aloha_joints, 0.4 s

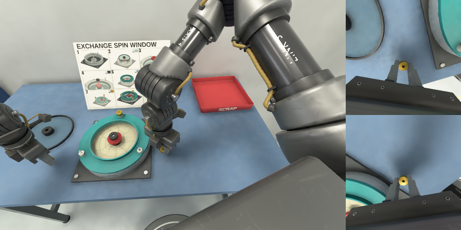R joints 119 6 -127 129 -47 4 -98, 385 -100 41, 0 0 -100, -84 -54 0, 22. L joints 111 36 -123 110 -65 9 105, 499 284 40, -1 0 -100, -82 -57 1, 24. Torso joints 653. Base. Camera 124 -30 527, 62 -26 -75, -39 -92 0
[1.939, 0.636, -2.155, 1.920, -1.136, 0.164, 1.841, 0.21, 2.073, 0.101, -2.225, 2.244, -0.812, 0.066, -1.715, 0.20, 0.653, 0.000, 0.000, 0.000]

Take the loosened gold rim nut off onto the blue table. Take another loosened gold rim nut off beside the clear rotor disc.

[1.896, 0.634, -2.178, 1.908, -1.098, 0.117, 1.721, 0.00, 2.007, 0.094, -2.242, 2.223, -0.820, 0.012, -1.707, 0.00, 0.653, 0.000, 0.000, 0.000]
